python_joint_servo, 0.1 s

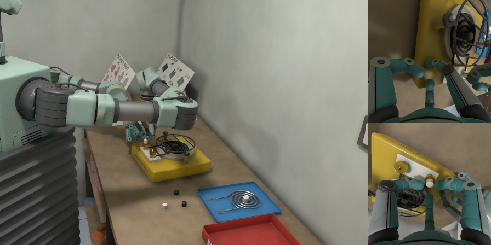R joints 79 43 -80 107 -136 117 149, 478 -207 118, 0 0 -100, 57 82 0, 26, tips 0 -21 132, 18 10 132, -18 10 133. L joints 73 6 -87 77 -118 59 -24, 542 -165 67, 14 -59 -79, 17 -77 61, 9, tips 0 0 146, 16 -9 108, -17 -9 108. Torso joints 357. Base. Camera -585 -945 756, 81 44 -40, 50 -86 8
right.servo_j([1.386, 0.743, -1.394, 1.863, -2.369, 2.035, 2.604])
right.gripper.move(0.026)
right.move_thumb(0.000, -0.021, 0.132)
right.move_index(0.018, 0.010, 0.132)
right.move_middle(-0.018, 0.010, 0.133)
left.servo_j([1.274, 0.110, -1.516, 1.350, -2.062, 1.024, -0.413])
left.gripper.move(0.009)
left.move_thumb(0.000, 0.000, 0.146)
left.move_index(0.016, -0.009, 0.108)
left.move_middle(-0.017, -0.009, 0.108)
torso.move(0.357)
base.move(0.000, 0.000, 0.000)

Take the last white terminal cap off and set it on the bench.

right.servo_j([1.349, 0.736, -1.398, 1.844, -2.385, 2.002, 2.607])
right.move_middle(-0.019, 0.011, 0.133)
left.servo_j([1.253, 0.090, -1.534, 1.307, -2.061, 1.023, -0.430])
left.gripper.move(0.012)
left.move_thumb(0.000, -0.004, 0.146)
left.move_index(0.016, -0.010, 0.109)
base.move(0.000, 0.000, 0.001)
